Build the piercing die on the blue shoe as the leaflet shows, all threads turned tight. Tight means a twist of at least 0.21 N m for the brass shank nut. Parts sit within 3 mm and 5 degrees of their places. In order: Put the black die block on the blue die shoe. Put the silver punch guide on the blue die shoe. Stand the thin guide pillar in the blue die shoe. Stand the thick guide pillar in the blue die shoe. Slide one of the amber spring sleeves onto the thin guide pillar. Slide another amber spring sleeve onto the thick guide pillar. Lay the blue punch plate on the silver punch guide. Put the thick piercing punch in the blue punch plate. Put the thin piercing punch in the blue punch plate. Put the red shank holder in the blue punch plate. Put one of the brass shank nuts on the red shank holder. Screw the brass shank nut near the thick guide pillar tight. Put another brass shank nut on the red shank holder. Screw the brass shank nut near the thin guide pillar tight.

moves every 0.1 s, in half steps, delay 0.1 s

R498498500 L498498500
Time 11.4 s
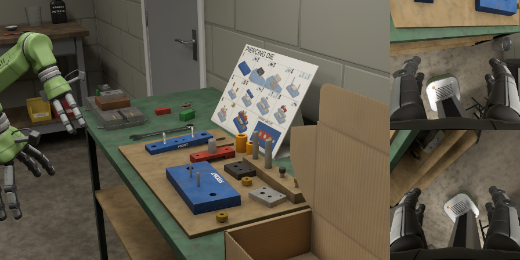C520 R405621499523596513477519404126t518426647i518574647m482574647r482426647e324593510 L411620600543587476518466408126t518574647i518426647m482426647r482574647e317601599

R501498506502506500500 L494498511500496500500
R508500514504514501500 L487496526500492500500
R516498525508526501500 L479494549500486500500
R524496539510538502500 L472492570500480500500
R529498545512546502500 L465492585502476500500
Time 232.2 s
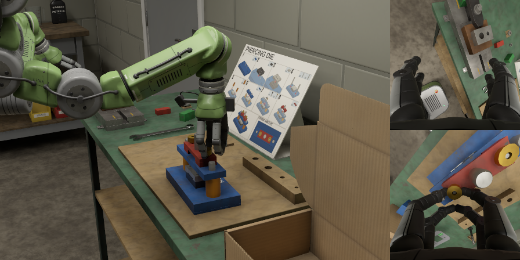C520 R505620543500600500531500595021t518481646i518518646m482505641r482495641e432575525 L378613702532587537594466499126t518574647i518426647m482426647r482574647e362602615

R497498495500538500500
R497498495500526500500
R498498498500514500500
hold
hold
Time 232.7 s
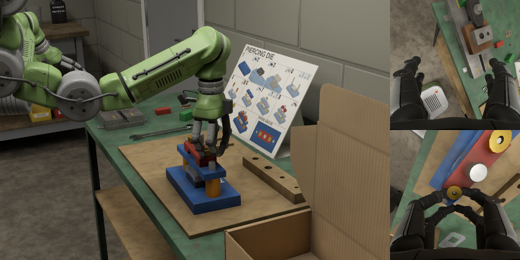C520 R505620543500600500552500586021t517481646i518518646m482505641r482495641e432577524 L378613702532587537594466499126t518574647i518426647m482426647r482574647e362602615

R496498497500516500500
R497498495500532500500
R497498495500534500500
R496498497502526500500
R494498499502516500500t502522490i499470484
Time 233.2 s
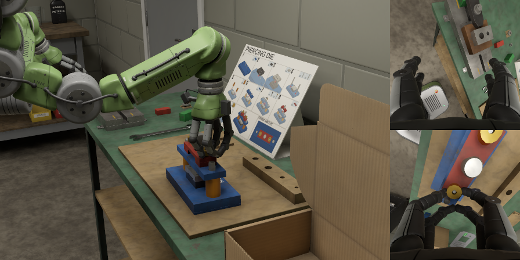C520 R504620542500600500567500574021t517481646i518518646m482505641r482495641e432578524 L379613702532587537594466499126t518574647i518426647m482426647r482574647e362602615

Ri499470484
R495498503i498470484
Rt501524489i498469484m500482490r500518490
R495498503500502500500i498468484
R493498503500516500500i498468484
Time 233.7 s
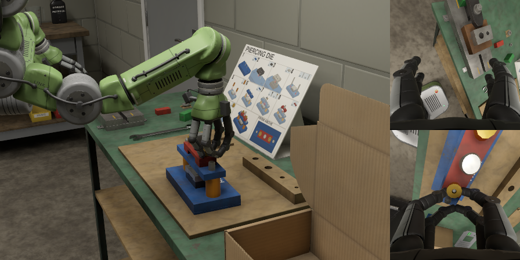C520 R504620541500600500570500571018t518482646i518517645m482505641r482495641e432578524 L379613702532587537594466499126t518574647i518426647m482426647r482574647e362602615

R491498503500528500500i498468483
R491498503502530500500i498467483
R491498503502526500500i498467483
Ri498467483
Ri498467483
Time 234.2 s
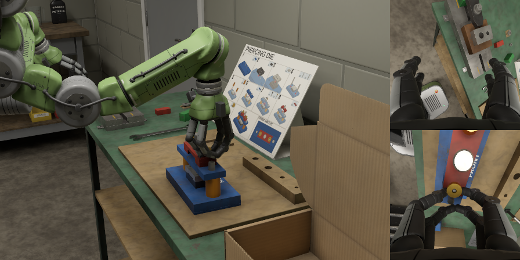C520 R504619540501600500584499555020t518482646i518517646m482505641r482495641e431579524 L379613702532587537594466499126t518574647i518426647m482426647r482574647e362602615

R495500505500502502500i498467483
Ri498467483
R495498505502502500500i498467483
Ri498467483
Ri498467482
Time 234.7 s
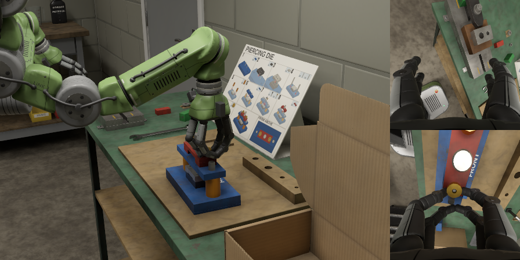C520 R503619540500600500584500554020t518481646i518517646m482505641r482495641e432579524 L379613702532587537594466499126t518574647i518426647m482426647r482574647e362602615

R495498505500502500500i498467482
R493498505500516500500i498467483
R491500505502530500500i498467483
R491500505502530500500i498467483
R493498505500526500500i498467483e500498500
R495498505500516500500i498467482
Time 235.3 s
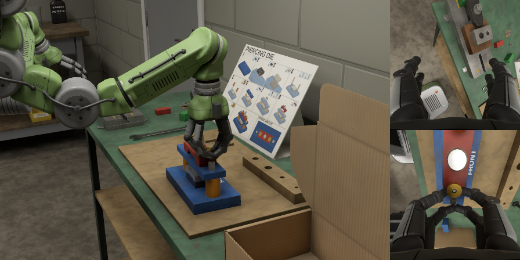C520 R503619540500600500592500540020t517481646i518517646m482505641r482495641e431580523 L378613702532587537594466499126t518574647i518426647m482426647r482574647e362602615

Ri497467482
Ri497467482
Ri497467482
R497500506502502500500i497467482
R495500505502508500500i497467482
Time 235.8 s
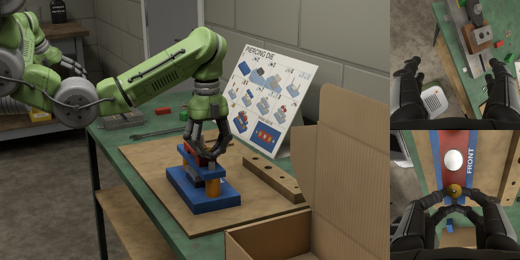C520 R502619540500600500594500534020t517481646i518517646m482505641r482495641e431580523 L378613702532587537594466499126t518574647i518426647m482426647r482574647e362602615

R493498503500514500500i497467482
R493500503500520500500i497467482e498496500
R493500503502524500500i497467482
R494498501502524500500i497467482
R494498501500522500500i497467482
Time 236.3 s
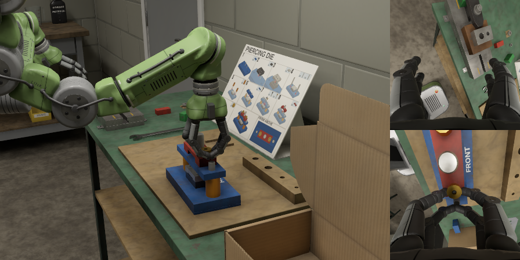C520 R502619540500600500598500519021t518481646i518518646m482505641r482495641e430580523 L378613702532587537594466499126t518574647i518426647m482426647r482574647e362601615

Ri497466482
Ri497466482
Ri497466482
Ri496466482
Rt501520492i497474488m500485492r500514493
Rt500507498i499490497m500495498r500505498
Rt500499500i500501500m500501500r500499500
R498496502t500499500m500501500
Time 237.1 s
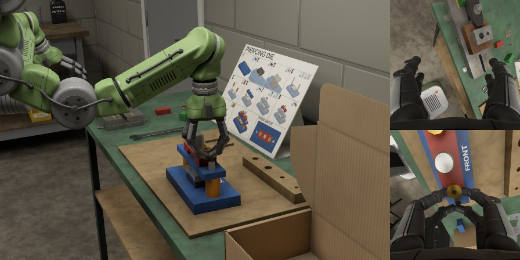C520 R501619540500600500599500512022t517480647i518518646m482506642r482494642e430580523 L378613702532587537594466499126t518574647i518426647m482426647r482574647e362601615

Rt501499500i500501500m500501500r500499500
R498498500500502500500t500499500i500501500m500502500r500498500
Rt501495499i500505500m500508501r500492501
R498498498t501491499i500509500m500516503r500484503
R498496498i500507500m500517504r500483504e498490500 Le500502500
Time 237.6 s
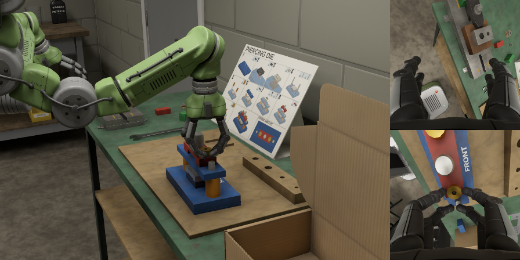C520 R501619541500600500599500511031t518475646i518523646m482512643r482489642e430580523 L378613702532587537594466499126t518574647i518426647m482426647r482574647e362601615

R498484498t500498500m500513503r500487503e498478500 Le500504500
R496468497r500492502e498470500 Le500504502
R494448499503500494500m500504501e490464496 Le500504502
R487434504506500489500e477462494 Le498502502
R465432516509500481500e447482491
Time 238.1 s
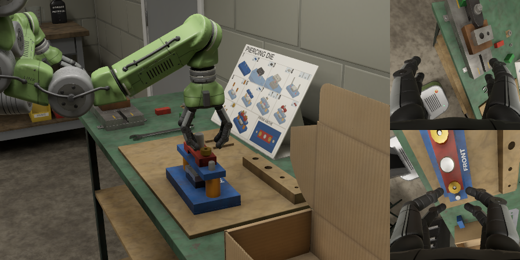C520 R501610541503600502599497511041t518471646i518528646m482527646r482473646e428574523 L379614702532587537594466499126t518574647i518426647m482426647r482574647e362602615

R442440531513500474500r500499500e421508488
R428448538515500470500e413528485 Le499502504
R426452540517500470500
R433458535515500474500
R444466529512500478500
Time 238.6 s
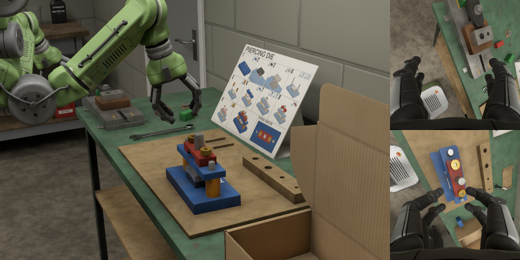C520 R485595550529595514595470509041t518471646i518528646m482528647r482472646e409577519 L378613702532587537594466499126t518574647i518426647m482426647r482574647e362602615

R460476522509498483500
R475486514506498491500
R489494506
hold
hold
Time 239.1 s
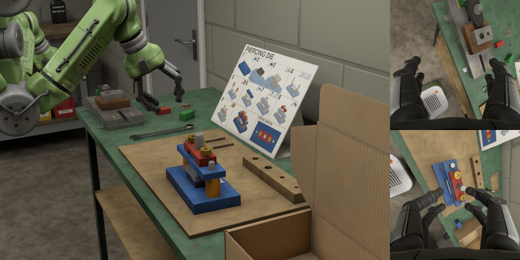C520 R478590555539590520591459507041t518471646i518528646m482528647r482472646e399581515 L378613702532587537594466499126t518574647i518426647m482426647r482574647e362602615

hold
hold
hold
hold
hold
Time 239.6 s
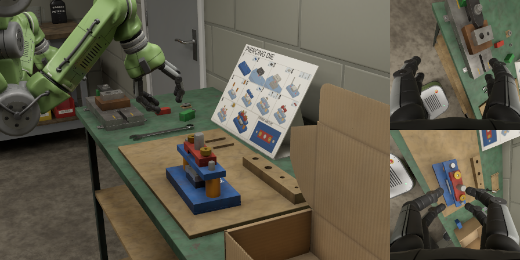C520 R478590555538590520591460507041t518471646i518528646m482528647r482472646e399581515 L378613702532587537594466499126t518574647i518426647m482426647r482574647e362602615

hold
hold
hold
hold
hold
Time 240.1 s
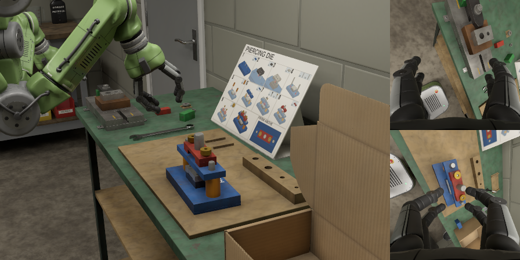C520 R478590555538590520591460507041t518471646i518528646m482528647r482472646e399581515 L378613702532587537594466499126t518574647i518426647m482426647r482574647e362602615

done
